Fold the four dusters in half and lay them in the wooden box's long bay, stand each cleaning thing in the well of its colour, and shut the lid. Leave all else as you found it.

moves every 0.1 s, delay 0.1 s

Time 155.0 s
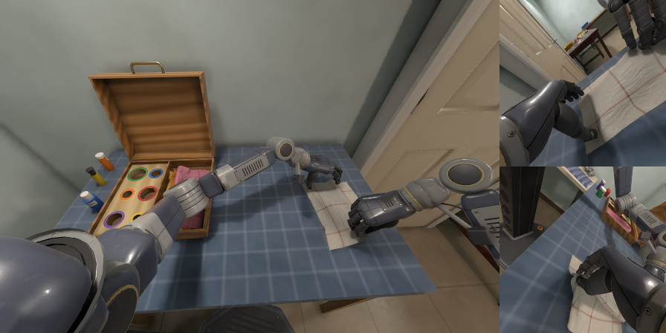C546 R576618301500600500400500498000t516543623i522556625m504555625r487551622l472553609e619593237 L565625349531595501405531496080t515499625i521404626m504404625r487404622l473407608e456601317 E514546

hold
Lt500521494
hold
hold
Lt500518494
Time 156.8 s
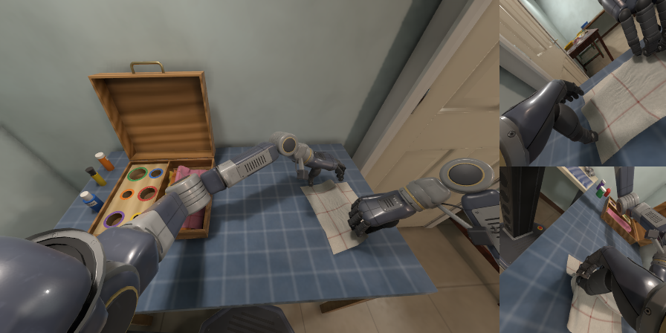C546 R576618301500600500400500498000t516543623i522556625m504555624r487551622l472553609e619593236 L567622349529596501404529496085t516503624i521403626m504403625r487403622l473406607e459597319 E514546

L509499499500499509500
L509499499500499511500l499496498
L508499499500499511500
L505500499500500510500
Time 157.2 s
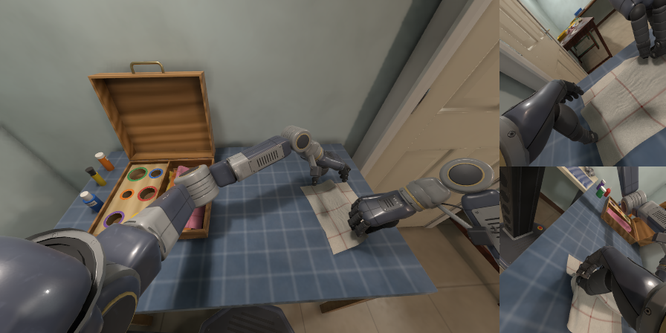C546 R576618301500600500400500498000t516543623i522556625m504555624r487551622l472553609e619593236 L570622349517599501402517494087t515504624i521402626m504403625r487402622l473406607e465591321 E514546

L502502499500500508500
L500507499500500505500
L499511499500500503500
L499511499500500502500
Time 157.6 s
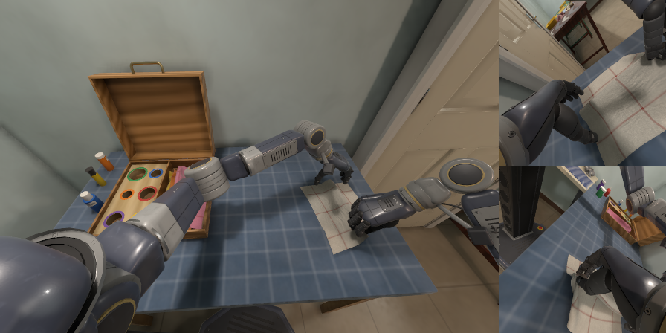C546 R576618301500600500400500498000t516543623i522556625m504555624r487551622l472553609e619593236 L571624349504600501400504494087t515504624i521402626m504403625r487402622l473405607e472586321 E514546

L499509500500500502500
L499505500
hold
L499500499
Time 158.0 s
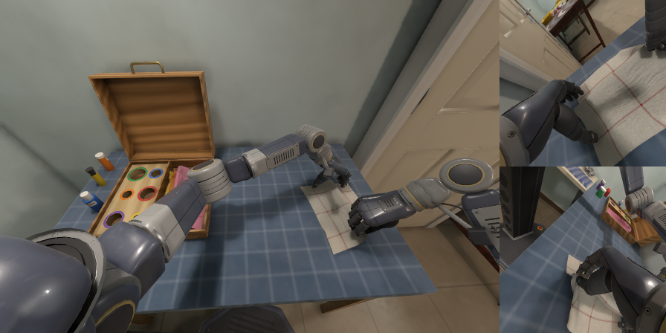C546 R576618301500600500400500498000t516543623i522556625m504555624r487551622l472553609e619593236 L571628349501600501400502494087t515504624i521402626m504403625r487402622l473405607e474586320 E514546

hold
L499499499t500496500i500502500m500503500r500501500l499504502
Lt500493500i500504500m500505500r500504500l499506502
Li500504500m500505500l500506502
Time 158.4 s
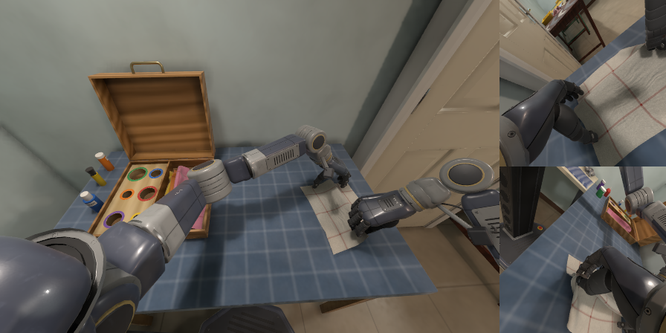C546 R576618301500600500400500498000t516543623i522556625m504555624r487551622l472553609e619593236 L572628349502600501400502494083t515502624i521404626m504404625r487403622l473408608e474586320 E514546

Lt500493500i500504500m500505500r500504500l500504500
Lt500494500i500504500m500505500r500504500l500501499
Lt500494500i500504500m500505500r500504500l499499499
Lt500494500i500504500m500505500r500504500l499497498
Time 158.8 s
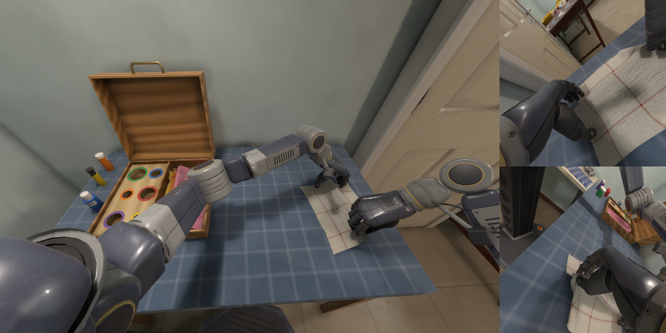C546 R576618301500600500400500498000t516543623i522556625m504555624r487551622l472553609e619593236 L572628349502600501400502494069t515494624i521409626m504411625r487408622l474417611e474586320 E514546

Lt500495500i500504500m500505500r500504500l499497498
Lt500495500i500504500m500505500r500504500l499497498
Lt500496500i500504500m500505500r500504500l499492498
Lt500496500i500504500m500505500r500505500
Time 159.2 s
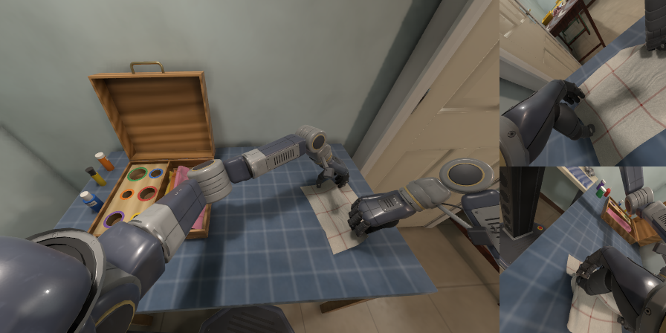C546 R576618301500600500400500498000t516543623i522556625m504555624r487551622l472553609e619593236 L572628349502600501400502494058t515488624i521414626m504416625r487412622l473418611e474586320 E514546

Lt500496500i500505500m500505500r500505500
Lt500496500i500505500m500505500r500505500
Li500505500m500505500r500505500
Lt500497500i500505500m500505500r500505500
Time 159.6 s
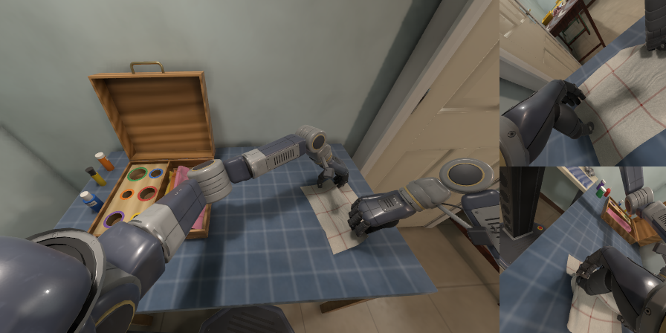C546 R576618301500600500400500498000t516543623i522556625m504555624r487551622l472553609e619593236 L572628349502600501400502494048t515483624i521419626m504422625r487418622l472410609e474586320 E514546

Lt500497500i500505500m500505500r500505500
Li500505500m500505500r500505500
Lt500497500i500506500m500505500r500506500
Li500506500m500505500r500506500
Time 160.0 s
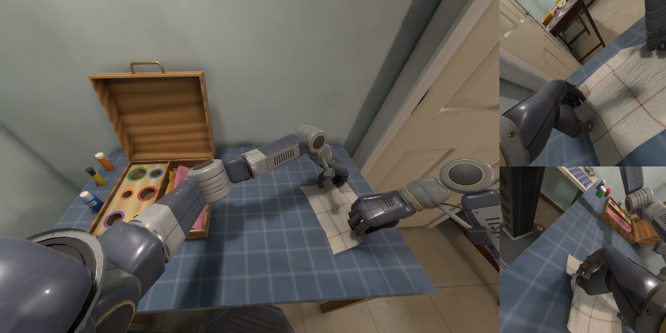C546 R576618301500600500400500498000t516543623i522556625m504555624r487551622l472553609e619593236 L572628349502600501400502494037t515480624i521426626m504429625r487425622l472410609e474586320 E514546

Lt500497500i500506500m500505500r500506500
Lt500497500i500506500m500505500r500506500
Lt500497500i500506500m500505500r500506500
Lt500497500i500506500m500505500r500506500
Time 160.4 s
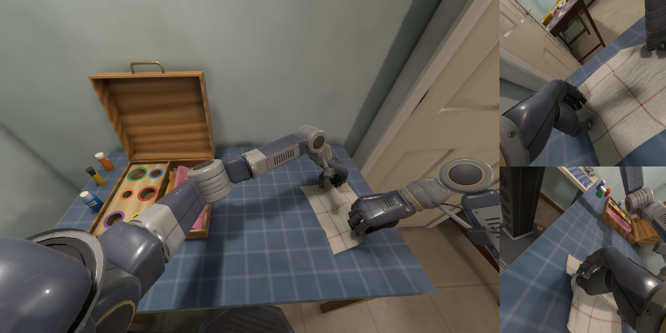C546 R576618301500600500400500498000t516543623i522556625m504555624r487551622l472553609e619593236 L572628349502600501400502494027t515477624i521434626m504436625r487433622l472410609e474586320 E514546

Lt500497500i500506500m500505500r500506500
Lt500497500i500506500m500505500r500506500
Lt500497500i500506500m500505500r500506500
Lt500496500i500506500m500505500r500506500
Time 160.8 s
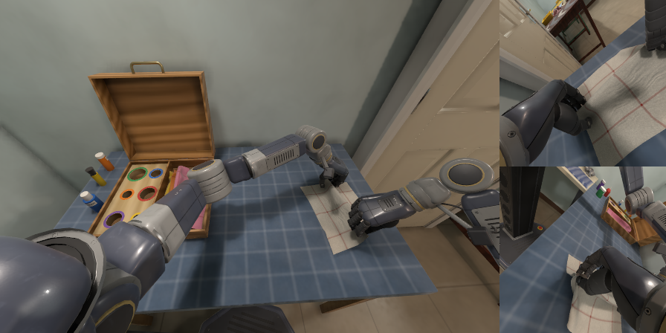C546 R576618301500600500400500498000t516543623i522556625m504555624r487551622l472553609e619593236 L572628349502600501400502494018t515474624i521440626m504441625r487439622l472410609e474586320 E514546

Li500507500m500505500r500506499
Lt500496500i500507499m500505500r500506499
Lt500496500i500507498m500505500r500506500
Lt500496500i500505498m500506499r500505500
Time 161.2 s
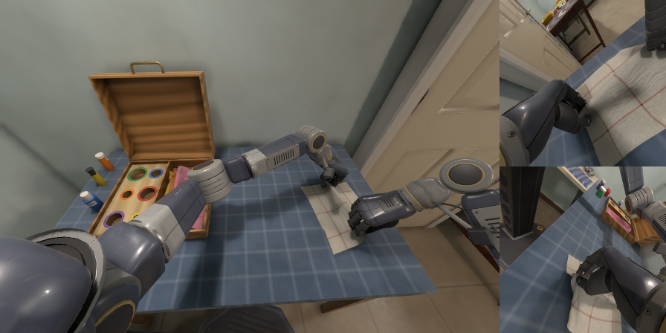C546 R576618301500600500400500498000t516543623i522556625m504555624r487551622l472553609e619593236 L572628349502600501400502494007t515470624i521448626m504447626r487447621l472410609e474586320 E514546

Lt500496500r500505500
Lt500496500r500503500
Lt500495500m500502500
Lt500494500
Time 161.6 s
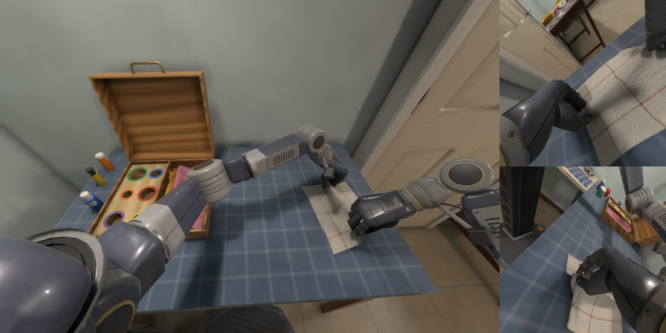C546 R576618301500600500400500498000t516543623i522556625m504555624r487551622l472553609e619593236 L572628349502600501400502494000t515467625i522452625m504451625r487453622l472410609e474586320 E514546

Lt500493500
Lt500492499i499498501
Lt501491498i499501500m501504499
Lt501486495i499506498m501505498
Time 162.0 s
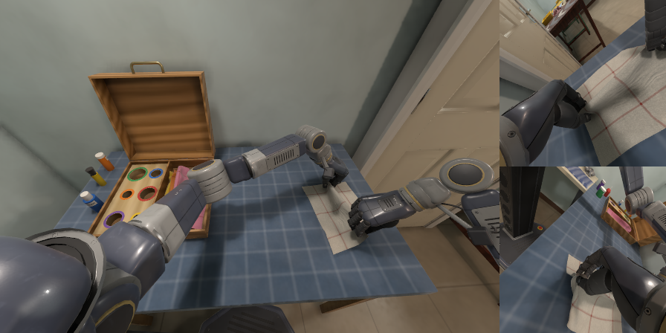C546 R576618301500600500400500498000t516543623i522556625m504555624r487551622l472553609e619593236 L572628349502600501400502494000t515464626i521449626m504451626r487453622l472410609e474586320 E514546

Lt501481493i499510496m501507497
hold
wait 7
R499497499 L499494499
R499494499 L499487499e501492503
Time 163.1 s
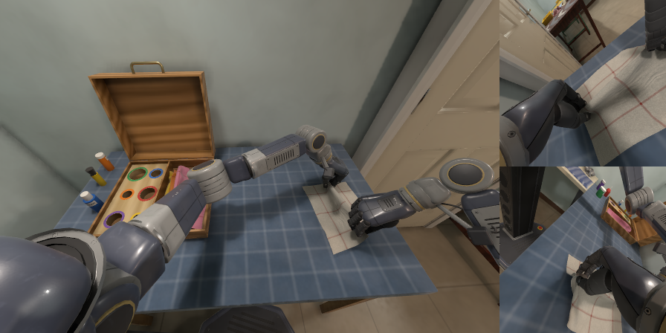C546 R576617301500600500400500498000t516543623i522556625m504555624r487551622l472553609e619593236 L572627349501600501400502494000t515463625i521449626m504451627r487453622l472410609e474586320 E514546

R498491499e503492502 L499480499e501487505
R498488499500499500500e506487502 L498475499499500500500
R499484499e507482502 L498471499
R498481499e506483503 L498469499499499501500
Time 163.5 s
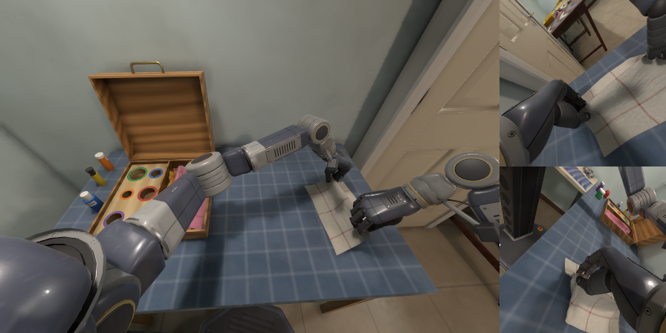C546 R576612301500600500400500497000t516543623i522556625m504555624r487551622l472553609e621587237 L571617349501600500400501494000t515463625i521449626m504451627r487453622l472410609e474580322 E514546

R497477499e505485505 L497467499
R496474498e504486507 L496466499
R494472499e503485509 L495467500500499500500
R493473499e504478508 L493469500
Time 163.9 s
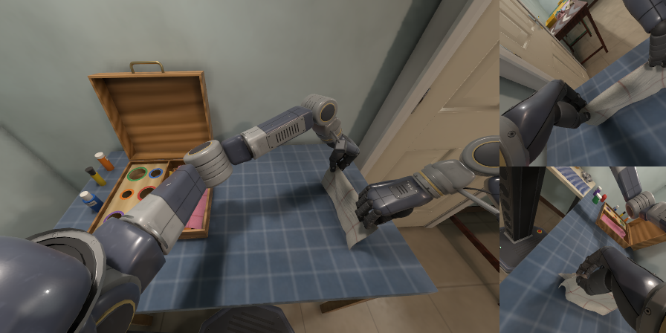C546 R575601301500600500400500497000t516543623i522556625m504555624r487551622l472553609e623580239 L570603349500600499400500492000t515463625i521449626m504451627r487453622l472410609e474573324 E514546

R491477499e505476504 L491475500
R489482499e503480505 L489481500
R484486500e501489507 L485484500500499500500
R479487501e499492512 L479486501
